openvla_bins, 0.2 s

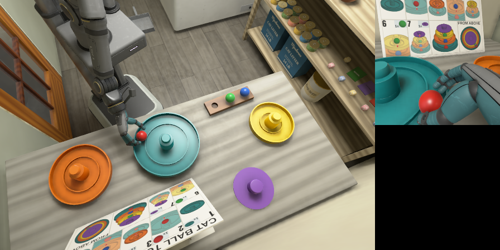R -177 39 797, 62 45 64, -23 89 -40, 47, tips 13 8 105, 18 67 106, 3 68 105. Base. Camera 1598, 3 -40 -92

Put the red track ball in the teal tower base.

123 121 104 129 130 130 219 128 126 128 128 133 128 128 133 128 128 128 128
